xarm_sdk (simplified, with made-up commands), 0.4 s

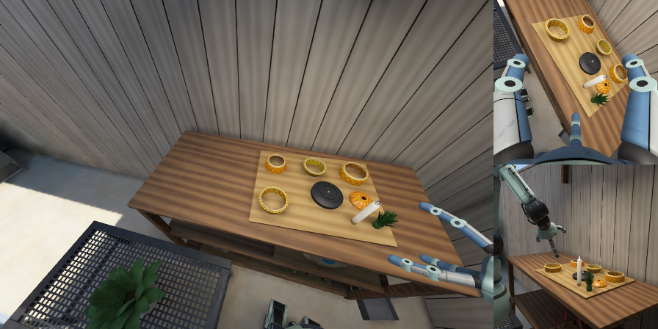R 286 -78 279, 49 61 -62, 74 -67 -6, 142, tips 0 -82 147, 71 41 147, -71 41 147. Base. Camera 45 239 672, 61 24 -76, 37 -93 0
arm.set_servo_cartesian([285.5, -78.2, 278.5, -174.2, -51.1, 43.6])
arm.set_gripper_position(850)
arm.move_thumb(0.0, -81.8, 146.7)
arm.move_index(70.7, 40.7, 146.7)
arm.move_middle(-70.7, 40.8, 146.7)
base.move(0.0, 0.0, 0.0)

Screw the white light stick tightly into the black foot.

arm.set_servo_cartesian([285.0, -78.6, 278.6, -174.1, -51.2, 43.5])
base.move(4.5, 16.3, 0.4)
